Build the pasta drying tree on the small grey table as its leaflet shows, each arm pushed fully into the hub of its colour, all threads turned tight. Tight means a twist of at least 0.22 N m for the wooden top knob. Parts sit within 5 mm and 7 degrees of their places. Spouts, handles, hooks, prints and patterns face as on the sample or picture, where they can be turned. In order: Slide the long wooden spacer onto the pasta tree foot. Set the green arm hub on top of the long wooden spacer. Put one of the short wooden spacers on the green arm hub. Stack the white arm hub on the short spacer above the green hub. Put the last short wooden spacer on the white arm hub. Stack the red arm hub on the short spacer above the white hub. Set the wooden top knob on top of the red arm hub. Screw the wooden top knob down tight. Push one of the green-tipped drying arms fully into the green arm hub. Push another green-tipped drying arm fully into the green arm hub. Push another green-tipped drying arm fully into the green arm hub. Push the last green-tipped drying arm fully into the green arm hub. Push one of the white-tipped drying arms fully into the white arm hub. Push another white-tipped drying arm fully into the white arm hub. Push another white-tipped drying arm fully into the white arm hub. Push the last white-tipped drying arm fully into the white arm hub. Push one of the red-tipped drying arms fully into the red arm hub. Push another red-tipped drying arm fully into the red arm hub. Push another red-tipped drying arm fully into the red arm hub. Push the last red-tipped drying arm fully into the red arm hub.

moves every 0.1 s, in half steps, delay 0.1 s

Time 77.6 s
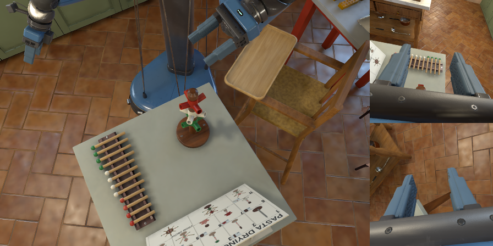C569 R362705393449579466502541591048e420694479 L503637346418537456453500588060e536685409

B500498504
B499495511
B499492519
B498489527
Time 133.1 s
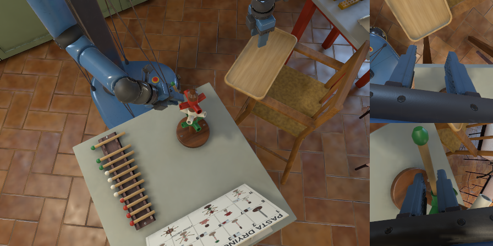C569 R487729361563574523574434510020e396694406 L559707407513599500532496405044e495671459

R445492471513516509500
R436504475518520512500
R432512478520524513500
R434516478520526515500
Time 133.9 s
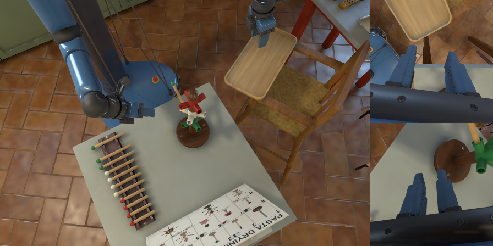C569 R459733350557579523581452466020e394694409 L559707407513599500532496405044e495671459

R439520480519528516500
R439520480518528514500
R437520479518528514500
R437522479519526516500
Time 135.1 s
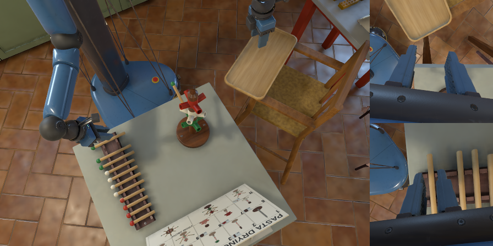C569 R420750337546586523549497413020e395694403 L559707407513599500532496405044e495671459

R482532492503508505500
R493522498500504502500
hold
R500502502
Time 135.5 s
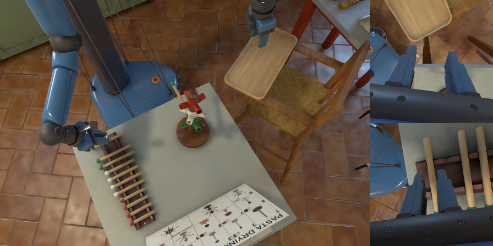C569 R417755336545587523545500411020e395694402 L559707407513599500532496405044e495671459

hold
hold
R500510500
R500520500
R500526500
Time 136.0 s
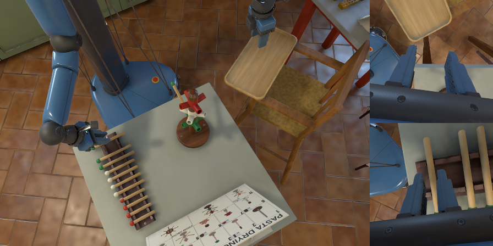C569 R418757336544587523546500411020e395694402 L559707407513599500532496405044e495671459

R500526500
R500522500
R500518500500500500489
R500510500
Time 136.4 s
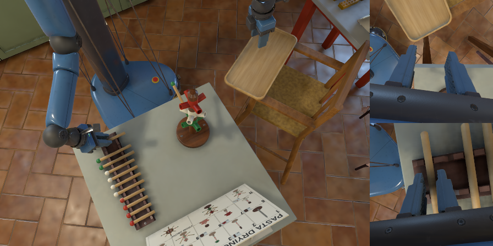C569 R418762336544587523546500411020e395694400 L559707407513599500532496405044e495671459

R498504500
hold
hold
hold
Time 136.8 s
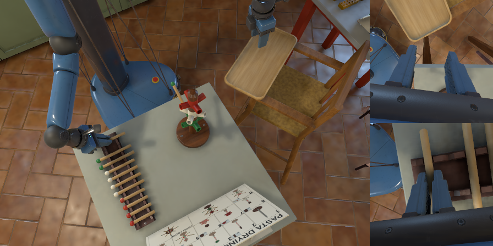C569 R418763336545587523546500411010e395694400 L559707407513599500532496405044e495671459

hold
R500486500
R502472500500498502500
R517464502496494501500
R533464508492486500500
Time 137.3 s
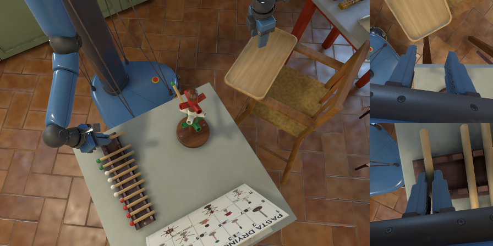C569 R419758336544587522547499412010e395694402 L559707407513599500532496405044e495671459

R551468512486478502500
R562472515482474501500
R567476518479472499500
R565480520479470499500
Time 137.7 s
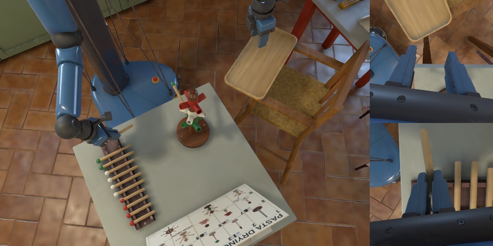C569 R432752339539590519563489423010e395694407 L559707407513599500532496405044e495671459

R561482521480468501500
R558484524480470501500
R553482528479470499500
R547482531479470499500
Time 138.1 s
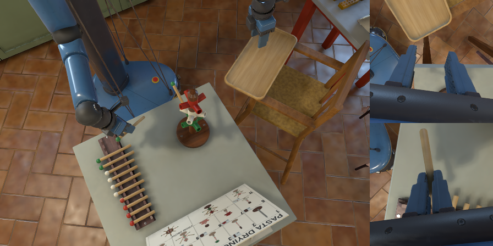C569 R445748345534593512580479443010e394694411 L559707407513599500532496405044e495671459

R542480535477472500500
R537478538475472500500
R533478541475472500500
R530476544477472500500
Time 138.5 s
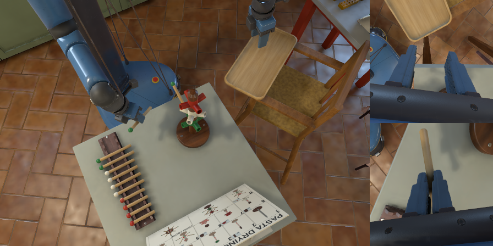C569 R453744353531595502590471467010e389693417 L559707407513599500532496405044e495671459

R526476545476472502500
R524476545476474502500
R525474547476474502500
R523472550474474505500
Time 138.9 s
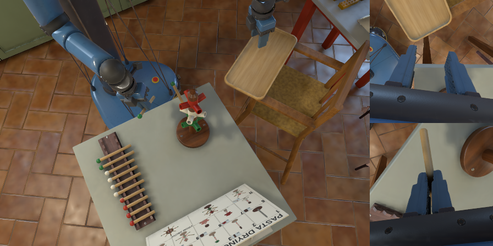C569 R459738363530595490595469492009e381692420 L559707407513599500532496405044e495671459

R523472550475474506500
R523472550475474506500
R523472548475476508500
R525474547475476508500
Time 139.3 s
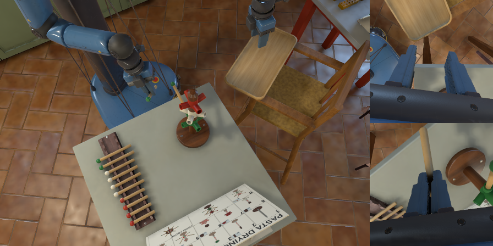C569 R464732374528593477596476516008e374691416 L559707407513599500532496405044e495671459

R528474544473476509500
R527476541474476513500
R530478536474476513500
R533480533474476513500
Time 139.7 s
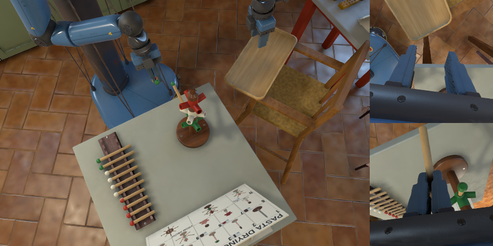C569 R470727383525589463592489537009e378692409 L559707407513599500532496405044e495671459

R536482526475478515500
R536484520477478514500
R540486512477478514500
R543490508475478517500
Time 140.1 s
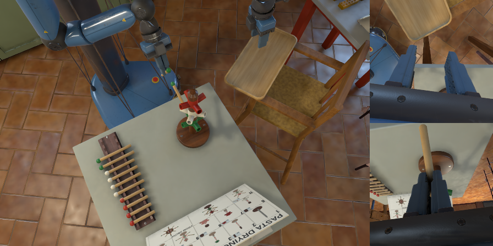C569 R479723387523584451584508553008e388694407 L559707407513599500532496405044e495671459

R547494498473480517500
R549496491474482519500
R552500485474482519500
R544500485479484516500
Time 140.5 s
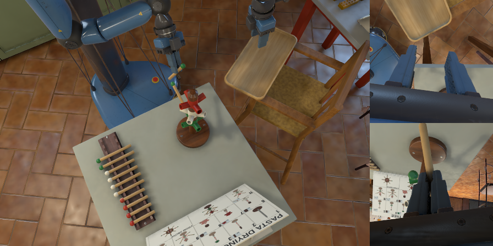C569 R490722386520575437573531561009e401694409 L559707407513599500532496405044e495671459

R521500493
hold
hold
R507500496497498503500
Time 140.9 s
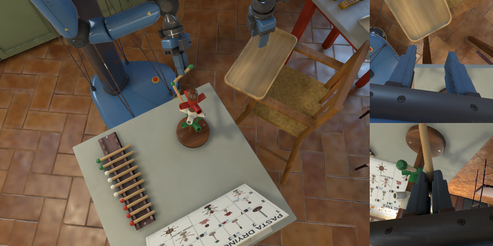C569 R492723385520574435570536562010e403694409 L559707407513599500532496405044e495671459

R518502489493496506500
R531504484488494511500
R542504477483492515500
R551506473480490518500
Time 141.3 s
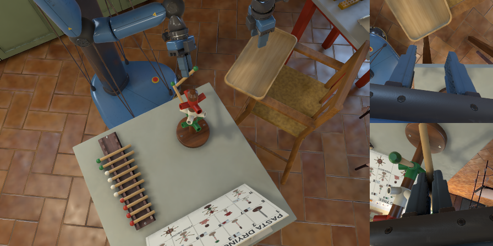C569 R499723381517569430564547561010e411693410 L559707407513599500532496405044e495671459

R556506469479488522500
R558504469479488524500
R560502468477488524500
R560502468477490524500
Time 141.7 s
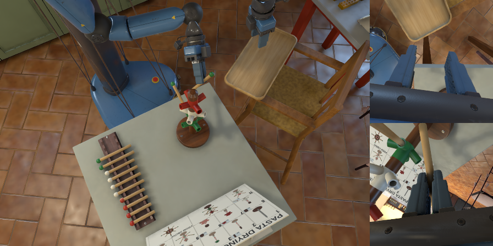C569 R512725374512559420548567556010e425689411 L559707407513599500532496405044e495671459

R560502470479490524500
R559502471479490524500
R556502469479492524500
R546504470483494523500
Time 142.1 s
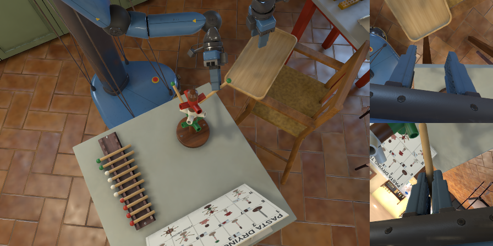C569 R525725367507547412530583546010e443680412 L559707407513599500532496405044e495671459

R534506471487494520500
R516508473490494517500
R502510475491496513500
R493510481
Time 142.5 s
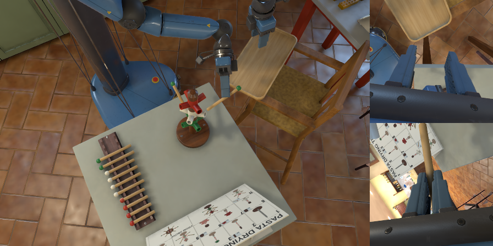C569 R529727360505539408517590539010e453673411 L559707407513599500532496405044e495671459

R489506488499500502500
R490504494
R495500497
hold
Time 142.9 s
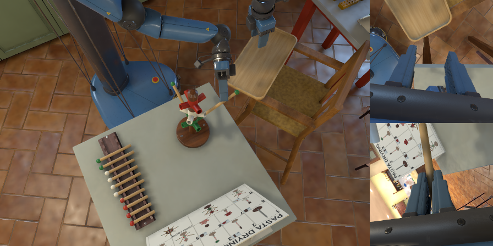C569 R528728359504539408516591539010e452674410 L559707407513599500532496405044e495671459

hold
R496500499500502500495
R493502498500502500495
R488504495500502500495
R483506492
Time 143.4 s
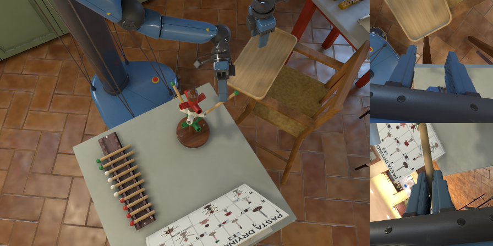C569 R527728358503539408517591539010e451675410 L559707407513599500532496405044e495671459

R483506492
R483506492
R481508490
R479508489
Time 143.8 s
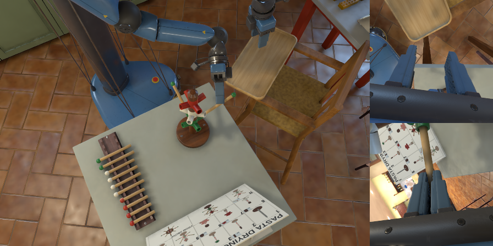C569 R524730357503539408517591539007e447678409 L559707407513599500532496405044e495671459

R476510488
R476510488
R478510487
R478510487500500502490
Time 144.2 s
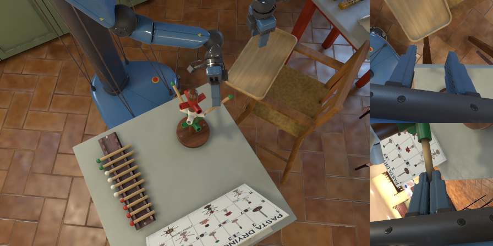C569 R520731355504538408517591539006e443681408 L559707407513599500532496405044e495671459

hold
hold
hold
hold
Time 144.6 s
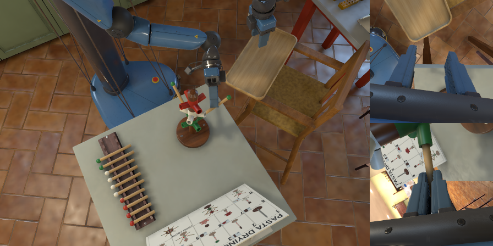C569 R520731355505538408516591539009e441681408 L559707408513599500532496405044e495671459

hold
hold
hold
R500500498
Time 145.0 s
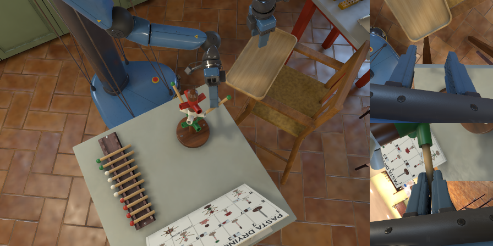C569 R520731355505538408516591539010e441681408 L559707408513599500532496405044e495671459

R509496504
R509496504
R507494504
hold
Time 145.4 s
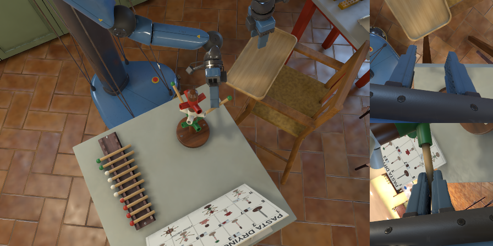C569 R520731354503539408516591539010e444680408 L558707406513599500532496405044e495671459

hold
R498500499500500498511
R491502496
R491502496
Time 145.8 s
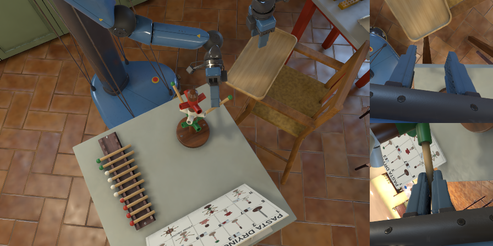C569 R520731355504539408517591539010e443680408 L559707407513599500532496405044e495671459

hold
hold
R497500503
R491496515
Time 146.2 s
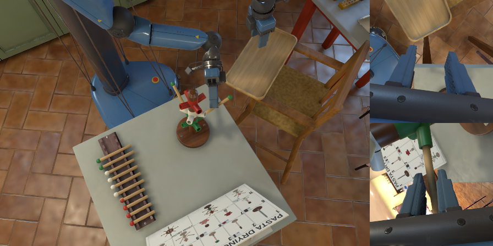C569 R519732354503539408517591539021e442681408 L559707407513599500532496405044e495671459

R482492525
R469490531505504495500
R459490533511508487500
R456490528515512480500
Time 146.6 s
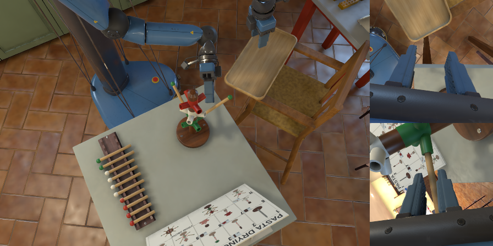C569 R513730361503543410522588542021e434685410 L559707407513599500532496405044e495671459

R454490520519516477500
R456490513521518476500
R459488508521518476500
R460484506518520475500
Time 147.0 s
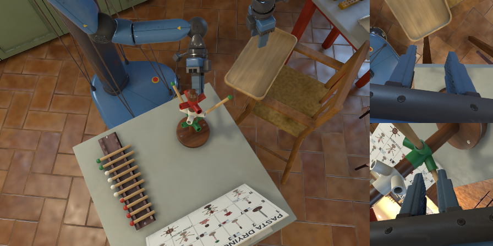C569 R503727364501556417543575551021e423690409 L559707407513599500532496405044e495671459

R461480502518522475500
R464474495519522477500
R466470490517522477500
R467468486517522477500
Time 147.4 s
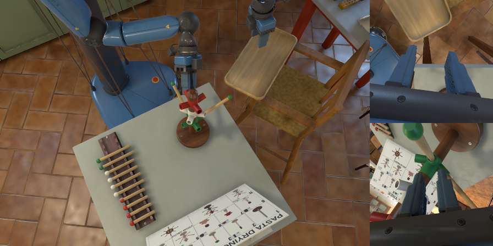C569 R495722364500567426564557551021e416692408 L559707407513599500532496405044e495671459

R468466481516522475500
R468468479514522476500
R467472477515524478500
R465480478515524478500
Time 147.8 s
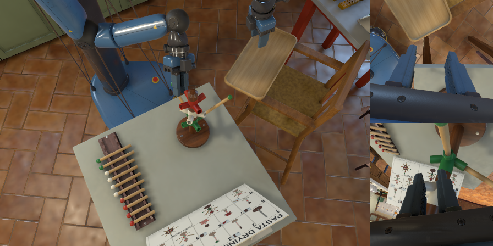C569 R488715359501576435582537544021e411693406 L559707407513599500532496405044e495671459

R465486478515524478500
R463498478515526478500
R460508481515526478500
R459516484515526480500
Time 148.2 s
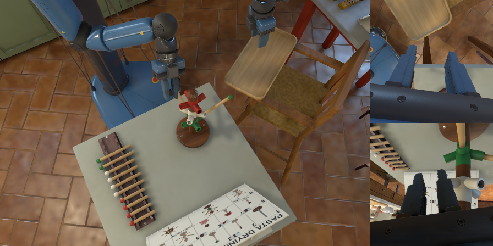C569 R480714355503583444594517530021e405693405 L559707407513599500532496405044e495671459

R459522484515526480500
R456526482515526480500
R454530483516526481500
R455534485516528483500
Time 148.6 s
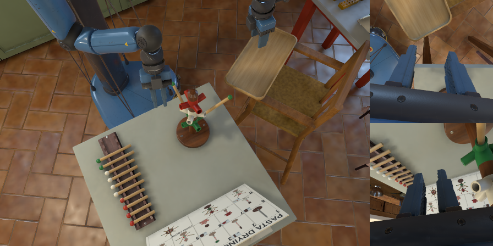C569 R470720351506588453599499512021e397694407 L559707407513599500532496405044e495671459

R454536483516528483500
R456534480516528483500
R458532480517528485500
R457530478517528487500
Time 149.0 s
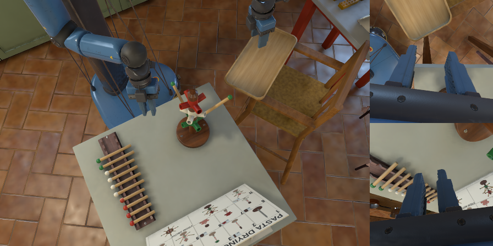C569 R460728347508593464599487489021e391694410 L559707407513599500532496405044e495671459

R456528474517530487500
R458528472517530487500
R458526472518530489500
R457524470518530491500
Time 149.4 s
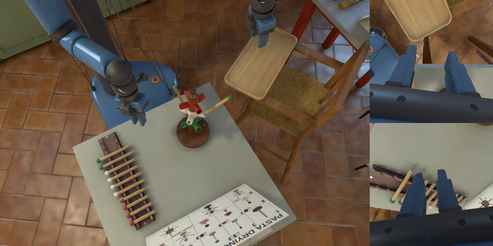C569 R451734341510596475592481465021e391694412 L559707407513599500532496405044e495671459

R459524469518530491500
R459524469516530492500
R458524472517530494500
R458524472519530495500
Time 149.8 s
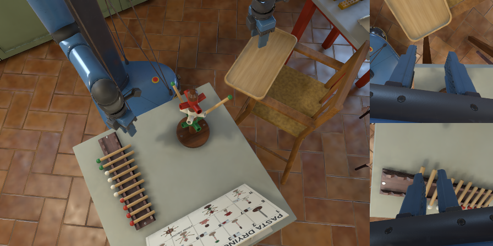C569 R442740334512598486580482442021e394694410 L559707407513599500532496405044e495671459

R458526472519532495500
R458528472519532495500
R458530472518530497500
R458532474518528497500
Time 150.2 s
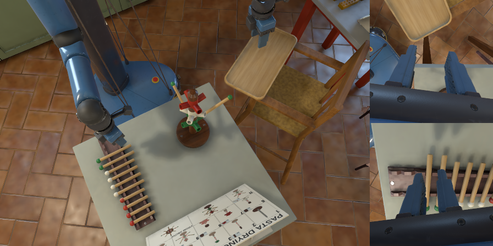C569 R432746327514599498563490423021e397694404 L559707407513599500532496405044e495671459

R461532477518528497500
R466534482515524500500
R476532486511518501500
R483528492506510500500
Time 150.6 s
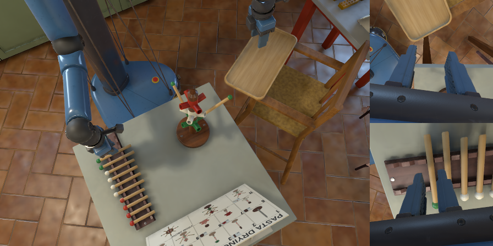C569 R425754323516599507547499412021e398693397 L559707407513599500532496405044e495671459

R493520496502504500500
R498512499500502500500
hold
hold
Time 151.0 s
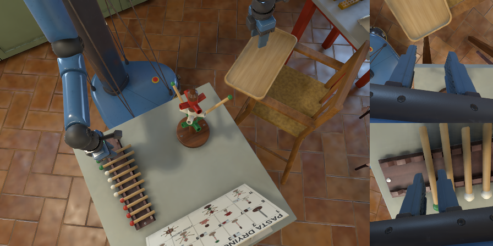C569 R424757323516598508545500411021e398693396 L559707407513599500532496405044e495671459

hold
R498508500
R498520500
R500526500
R500526500
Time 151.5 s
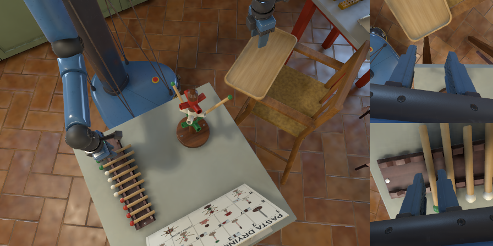C569 R424760323516598508546500411021e398693396 L559707407513599500532496405044e495671459

R500522500
R500518500500500500488
R500510500
hold
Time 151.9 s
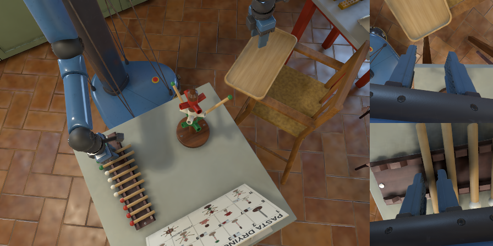C569 R424765323516598508546500411021e398693395 L559707407513599500532496405044e495671459

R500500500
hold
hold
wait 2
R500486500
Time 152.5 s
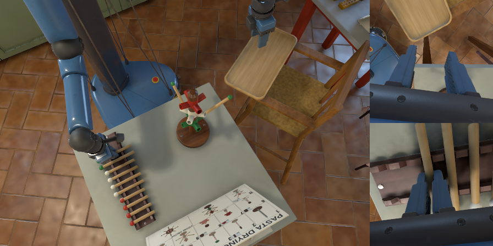C569 R424765323516598508546500411010e398693395 L559707407513599500532496405044e495671459

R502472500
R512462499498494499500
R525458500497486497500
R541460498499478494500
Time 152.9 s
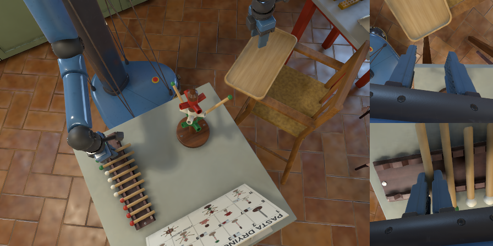C569 R426758322516598507549498413011e398693395 L559707407513599500532496405044e495671459

R554468492496470493500
R562474490496468491500
R564476492495466489500
R564478492493466489500
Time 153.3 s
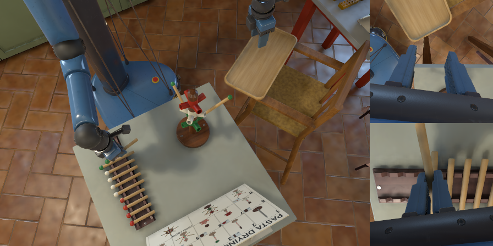C569 R438752321520598509566493426010e401692391 L559707407513599500532496405044e495671459

R564478492493466489500
R564476492493466489500
R564478492493466487500
R565478489491468488500
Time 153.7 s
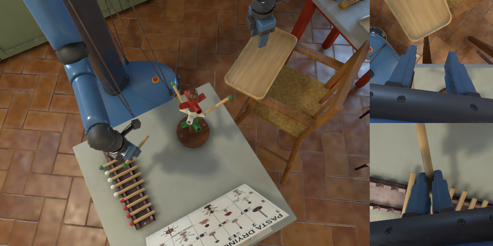C569 R452747319525596509583483446010e405691386 L559707407513599500532496405044e495671459

R565478489491468488500
R564478492491466490500
R564480492491466490500
R564480492491468488500
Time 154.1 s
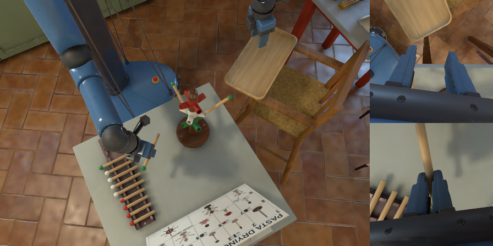C569 R467742317531595510592473471010e411688380 L559707407513599500532496405044e495671459

R564480492489468488500
R566478491489468488500
R564480492489468488500
R564480492489468488500
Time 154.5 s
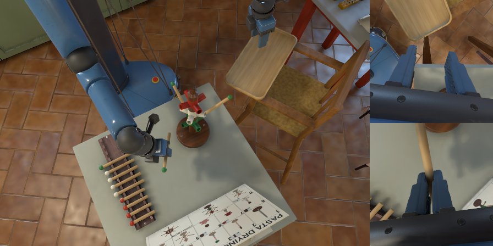C569 R481738315536593511593464496010e417685375 L559707407513599500532496405044e495671459

R562480492487468489500
R564480492486470487500
R565480496486470487500
R566480500486468487500
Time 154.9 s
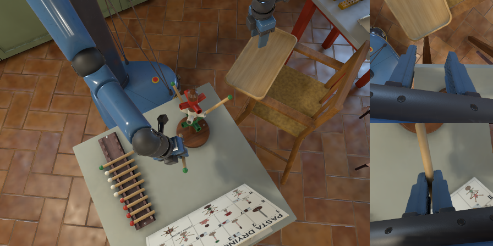C569 R496734313542590512587457523010e424680370 L559707407513599500532496405044e495671459

R566482502487470489500
R564484506487472489500
R557488512487474489500
R543494516489480490500
